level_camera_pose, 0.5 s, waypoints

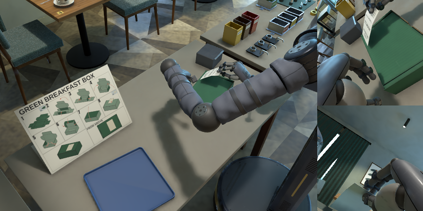R 295 902 1090, -78 39 50, -32 -92 21, 0, tips 15 41 123, 23 52 125, 6 52 125, -10 42 56, -22 42 51. L 111 928 988, -1 100 0, -54 0 -84, 32, tips 15 -24 124, 24 -70 125, 6 -71 125, -10 -40 66, -22 -40 59. Base. Camera 1071, 0 72 69, 100 0 0
R574725523422539550468408521000t500500500i500500500m500500500r500500500l500500500 L528732497499600500446500416032t500500500i500500500m500500500r500500500l500500500 B500500500

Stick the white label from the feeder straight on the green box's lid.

R572726516422537549469407521000t500507498i499496498m500495497 Lr500500499
